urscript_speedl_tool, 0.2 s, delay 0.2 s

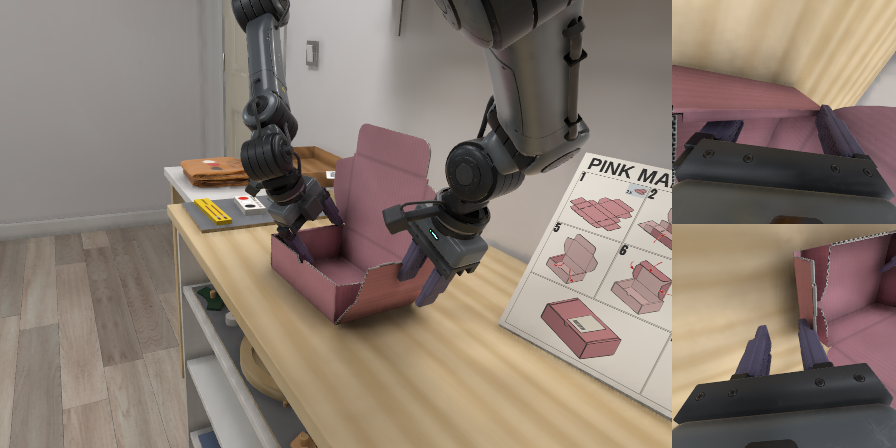R 133 311 630, -21 90 37, -49 -43 76, 36. L -9 350 892, 45 80 39, 55 -59 59, 86. Base. Camera 402, 2 34 94, 100 -6 0

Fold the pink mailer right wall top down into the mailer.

speedl(in_tool([-0.008, 0.143, 0.020, 0.49, 0.01, 0.02]), a=5) # right
rq_move(120) # right
speedl(in_tool([0.000, 0.000, 0.000, 0.00, 0.00, 0.00]), a=5) # left
rq_move(29) # left
set_base([0.000, 0.000, 0.00])
